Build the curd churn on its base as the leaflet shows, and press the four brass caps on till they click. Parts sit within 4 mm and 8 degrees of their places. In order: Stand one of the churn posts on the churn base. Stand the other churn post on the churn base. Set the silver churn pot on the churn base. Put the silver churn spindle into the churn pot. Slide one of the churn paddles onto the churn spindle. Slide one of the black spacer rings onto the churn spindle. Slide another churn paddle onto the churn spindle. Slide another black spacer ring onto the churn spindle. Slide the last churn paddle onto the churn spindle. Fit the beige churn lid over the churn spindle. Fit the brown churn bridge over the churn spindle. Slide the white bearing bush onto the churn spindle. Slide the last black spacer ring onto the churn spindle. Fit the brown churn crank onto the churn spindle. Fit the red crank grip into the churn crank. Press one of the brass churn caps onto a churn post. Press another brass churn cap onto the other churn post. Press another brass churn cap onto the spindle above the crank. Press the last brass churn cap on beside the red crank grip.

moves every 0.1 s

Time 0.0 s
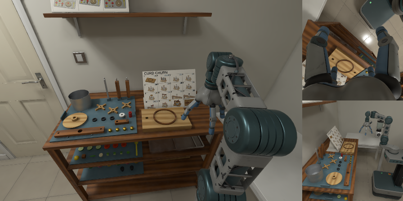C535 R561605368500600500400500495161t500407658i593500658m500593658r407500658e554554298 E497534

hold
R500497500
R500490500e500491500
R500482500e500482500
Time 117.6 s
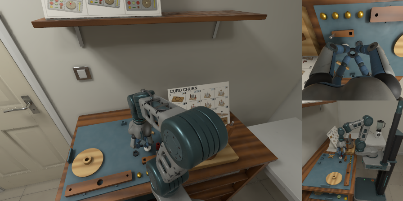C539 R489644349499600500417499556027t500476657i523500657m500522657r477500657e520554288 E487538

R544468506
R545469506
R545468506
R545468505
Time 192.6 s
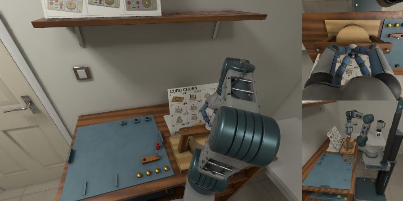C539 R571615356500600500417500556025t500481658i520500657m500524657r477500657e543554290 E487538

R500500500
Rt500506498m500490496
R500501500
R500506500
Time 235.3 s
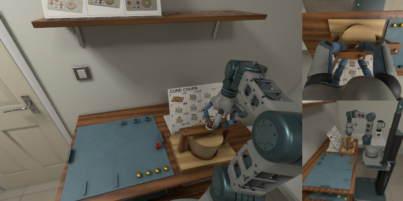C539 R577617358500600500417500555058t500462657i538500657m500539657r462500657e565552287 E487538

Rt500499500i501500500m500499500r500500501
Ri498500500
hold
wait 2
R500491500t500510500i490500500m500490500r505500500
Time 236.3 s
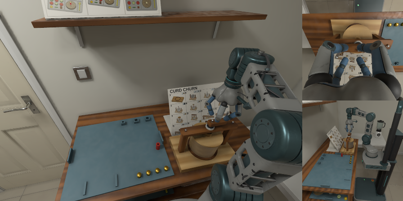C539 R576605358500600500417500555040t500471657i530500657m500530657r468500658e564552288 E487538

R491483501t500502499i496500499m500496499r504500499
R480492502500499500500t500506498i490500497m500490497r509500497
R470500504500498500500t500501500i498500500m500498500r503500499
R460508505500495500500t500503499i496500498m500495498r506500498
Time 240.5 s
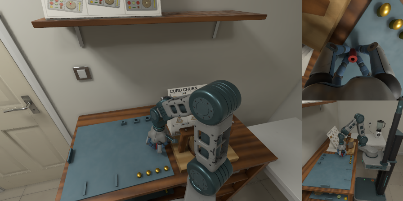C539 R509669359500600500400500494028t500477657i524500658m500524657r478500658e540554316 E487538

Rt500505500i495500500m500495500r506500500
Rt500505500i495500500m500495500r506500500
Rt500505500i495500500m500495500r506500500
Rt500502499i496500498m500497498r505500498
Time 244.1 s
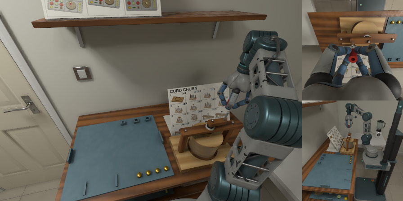C539 R587596364500600500417500556017t500482657i519500657m500519657r483500658e566553298 E487538

R499503502
R500502501
R500502501
hold
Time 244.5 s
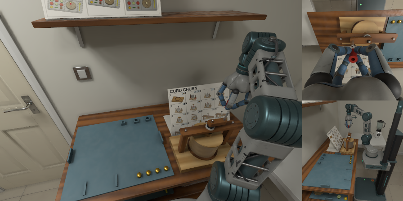C539 R587596364500600500417500556017t500482657i519500657m500519657r483500658e566553298 E487538

hold
hold
R501500497
R502501493
R502503492
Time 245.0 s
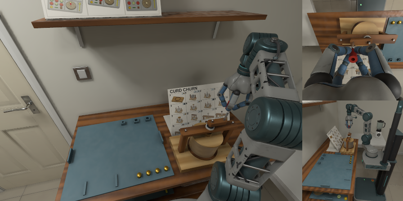C539 R587597363500600501417500556017t500482657i519500657m500519657r483500658e566553297 E487538

R502504493
R501504496
R501504498
R500505499
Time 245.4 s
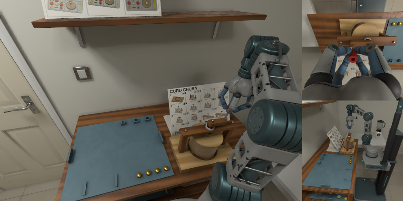C539 R588599361500600501417500556017t500482657i519500657m500519657r483500658e566552295 E487538

R500506500
R500507500
R500507500t500508496i483501491m501485492r517501490
R500505500
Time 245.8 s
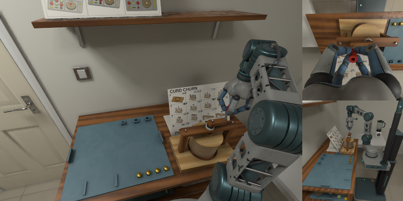C539 R588602361500600500417500556017t500482657i519500657m500518657r483500657e566552294 E487538

hold
hold
hold
R499508500
R499516500
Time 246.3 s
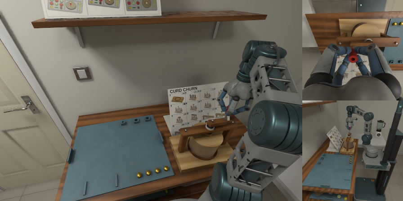C539 R588603361500600500417500556017t500482657i519500657m500518657r483500657e566552294 E487538

R499520499
R499519499
R499515500
R499510500
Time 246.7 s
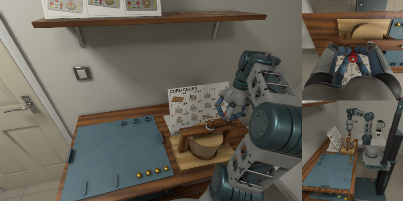C539 R587611361500600500417500555017t500482657i519500657m500518657r483500657e566552292 E487538

R499505500
hold
hold
Rt500507497i486501493m501487494r515501493
Rt500503499i494500497m500495498r506500497
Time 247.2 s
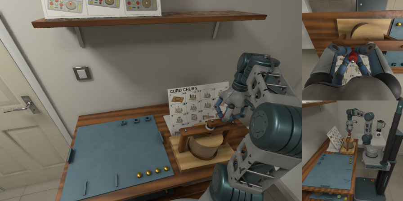C539 R587612361500600500417500556018t500482657i519500657m500518657r483500657e566552292 E487538

Rt500499500i501500500m500501500r499500500
Rt500497500i503500500m500503500r497500500
Rt500496500i504500500m500504500r496500500
Rt500492500i507500500m500508500r491500500
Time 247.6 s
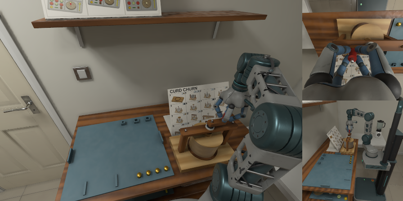C539 R587612361500600500417500556025t500478657i523500657m500522657r479500658e566552292 E487538

Rt500494500m500506500
Rr495500500
Ri501500500
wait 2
R500494500
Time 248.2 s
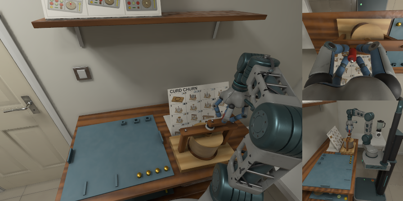C539 R587612361500600500417500556035t500473657i527500658m500527657r473500658e566552292 E487538

R500487500
R500482500
R499479499
R494479499
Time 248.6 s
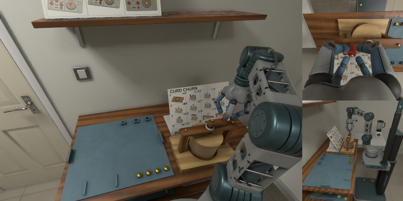C539 R587605361500600501417500556035t500473657i527500658m500527657r472500658e565552292 E487538

R487482498
R473487495
R460491492
R451498490
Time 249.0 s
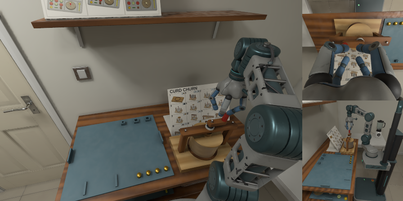C539 R576599359500600501417500556035t500473657i527500658m500527657r472500658e562552290 E487538

R447506489e493503484
R447513489e496504485
R448518489e498504488
R449522489
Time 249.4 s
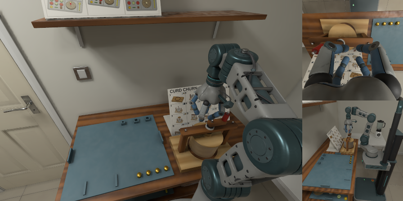C539 R554604354501600501417500556035t500473657i527500658m500527657r472500658e559554283 E487538

R450525489
R451527489
R451528488
R451528487
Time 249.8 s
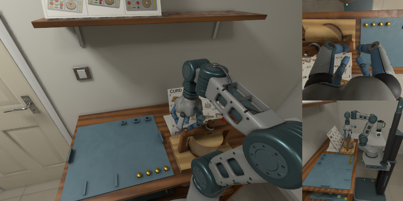C539 R533615349500600500417500555035t500473657i527500658m500527657r472500658e560556282 E487538

R452528487
R453529488e495499513
R454530490499500501500e491497517
R456532490
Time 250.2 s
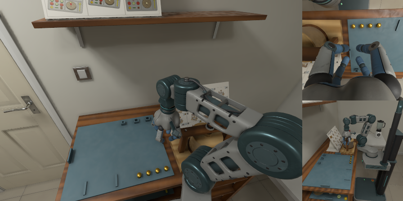C539 R513627344501600500417501555036t500473657i527500658m500527657r472500658e558556288 E487538

R456533490
R457534488
R459534484
R464531477e485496519
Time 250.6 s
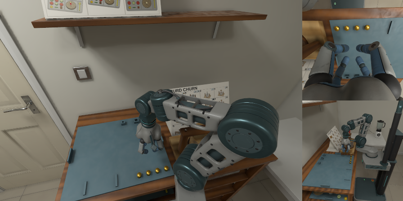C539 R495642339501600500416501555036t500473657i527500658m500527657r472500658e549554297 E487538

R471527470e491496519
R481523466e495497514
R487521465e496497510
R492521473e495497508
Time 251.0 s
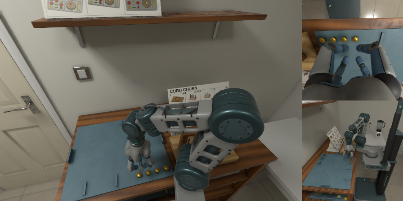C539 R486652325501600501416500555036t500473657i527500658m500527657r472500658e545553303 E487538

R497520484e492498506
R500516493
R500511497
R500506499
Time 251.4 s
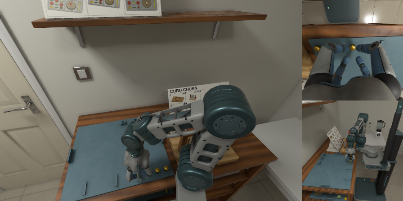C539 R485659321501600500417500555036t500473657i527500658m500527657r472500658e542552305 E487538

R500504500
R500503501
R500502501
R500501500
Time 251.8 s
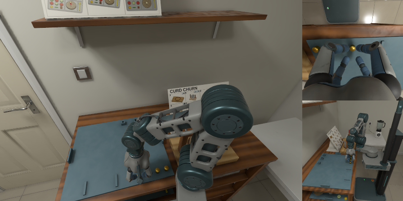C539 R485661321500600500417500555036t500473657i527500658m500527657r472500658e541552305 E487538

hold
hold
hold
R501506500
R501513500
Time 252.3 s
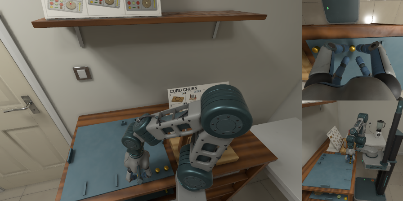C539 R485662321500600500417500555036t500473657i527500658m500527657r472500658e540552306 E487538

R500516500
R500516500e491502504
R501513500e494503503
R501509500
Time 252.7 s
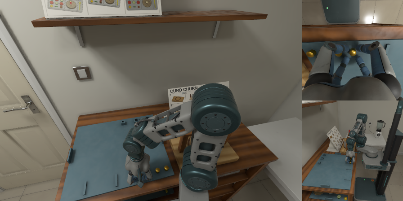C539 R485668321501600500417500555036t500473657i527500658m500527657r472500658e535553307 E487538

R499505500
hold
hold
hold
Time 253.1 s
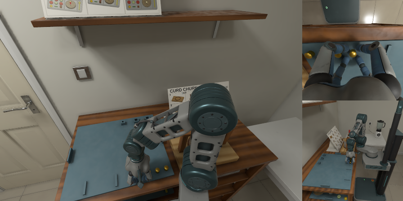C539 R485669321500600500417500555036t500473657i527500658m500527657r472500658e534553308 E487538

Rt500504500i495500500m500496500r506500500
hold
Rt500504500i495500500m500496500r506500500
Rt500504501i495500500m500496501r506500500
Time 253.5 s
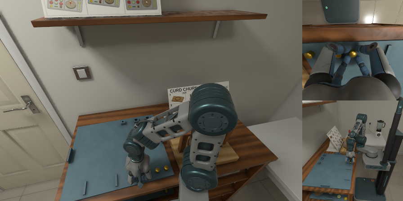C539 R485669321500600500417500555028t500477657i523500658m500524657r478500658e535553307 E487538

Rt500504501i495500500m500496501r506500500
Rt500505500i495500500m500495500r506500500
Rt500506500i497500500m500494500r501500500
Rt500506499i500500499m500499499r501500499
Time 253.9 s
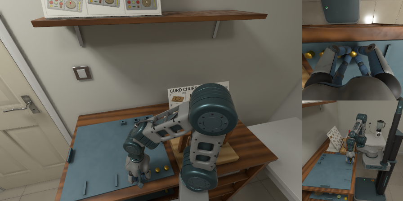C539 R485669321500600500417500555019t500482658i520500658m500520658r481500659e535553307 E487538

Rt500504497i492500496m500492496r509500495
Rt500511493i481500490m500481489r521500489
Rt500517489i471500483m500470482r530500482
Rt500518489i470500481m500469481r531500481
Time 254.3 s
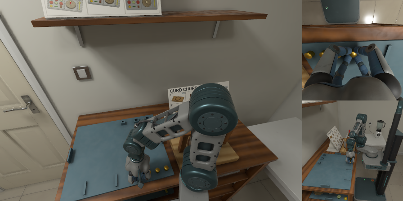C539 R485669321500600500417500555016t500484656i518500657m500519657r484500657e535553307 E487538

R500498500t500517490
R500492500
R500485501
R501480504
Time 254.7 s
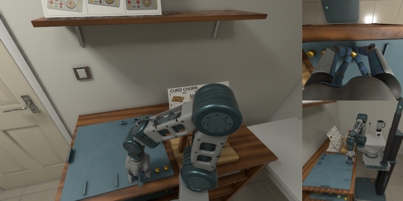C539 R485666321500600500417500555016t500485656i518500657m500519657r484500657e537552307 E487538

R502478510
R506476522
R510473533
R516471537
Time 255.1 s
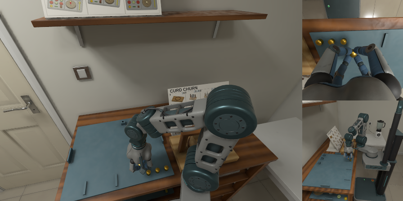C539 R488655329500600500417500555016t500485656i518500657m500519657r484500657e544552305 E487538

R523469535
R530466528
R534464521t500516491i470501481m500469480r530501481
R537464514i470501481r530501481e528500483
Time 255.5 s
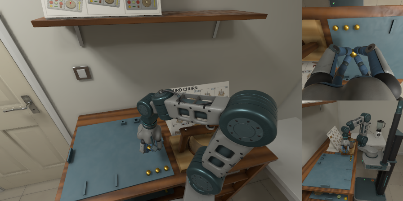C539 R500641342500600500417500555016t500485656i518500657m500519657r484500657e553553300 E487538

R539465509i470501481r530501481
R542465506i470501481r530501481
R541466506i470502481r529502481
R542468506i470502481r529502481
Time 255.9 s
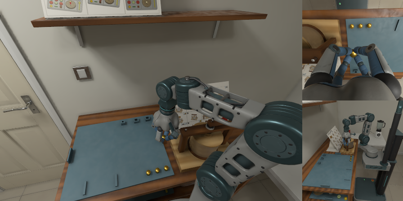C539 R517626345500600500417500555016t500485656i518500657m500519657r484500657e564553291 E487538

R545469506i470502481r529502481
R546471508i470502481r529502481
R545473510i470502481r529502481
R546476512i470502481r529502482
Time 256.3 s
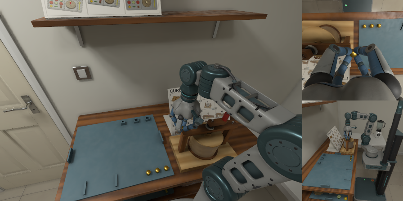C539 R536613348500600500417500555016t500485656i518500657m500519657r484500657e567554283 E487538

R547477512t500516492i470502481r529502482
R548478512i470502481m501468480r529502482
R548478513i470502481m501468480r529502482
R548478513t500516491i470502481m501469480r529502482
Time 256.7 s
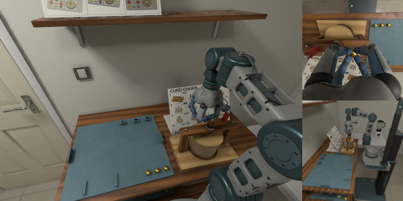C539 R556604353499600500417500555016t500484656i518500657m500519657r484500657e566553284 E487538

R549480513i470502481m501469480r529502482
R551482513i470502481m501469480r529503482
R551484512i470503481m501469480r529503482
R550489512i470503481m501469480r529503482
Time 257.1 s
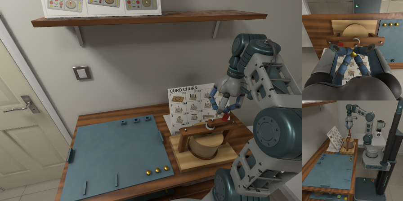C539 R577595358499600500417499555016t500484656i518500657m500519657r484500657e568552291 E487538

R548496511i470503481m501469480r529503482
R542506509i470503481m501469480r529503482
R535516507i470503481m501468480r529503482
R527527507i470503481m501468480r529503482
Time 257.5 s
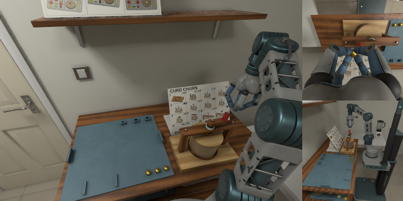C539 R595597362499600499417500555016t500484656i518500657m500519657r484500657e573554297 E487538

R520534507i470503481m501469480r529503482
R511535508i470503481m501469480r529503482
R504530509i470503481m501469480r529503482
R500521507i470503481m501468480r529503482
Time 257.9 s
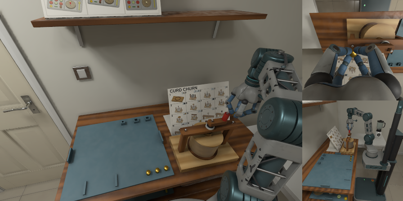C539 R601611365500600499417500555016t500484656i518500657m500519657r484500657e575554299 E487538

R500511504i470503481m501468480r529503482
R499505502i470503481m501469480r529503482
R499503502i469503481m501469480r529503482
R500503502i469503481m501468480r529503482
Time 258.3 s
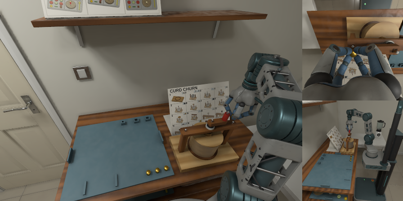C539 R601614366500600500417500555016t500484656i518500657m500519657r484500657e575554299 E487538

R500502502t500515492i470503481m501468480r529503482
Ri470503481m501469480r529503482
Ri470503481m501469480r529503482
Ri470503481m501468479r529503482
Ri470503481m501468479r529504482
R500500499i470503481m501468480r529504482
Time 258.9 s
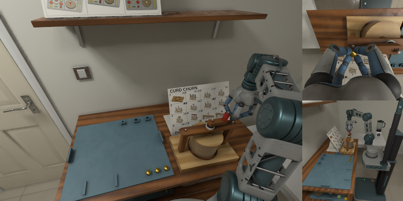C539 R601615367500600500417500555016t500484656i518500657m500519657r484500657e575555300 E487538

R501501496i470504481m501468480r529504482
R501502493i470504481m501468480r529504482
R502503492i470504481m501468480r529504482
R501503493i470504481m501468480r529504482
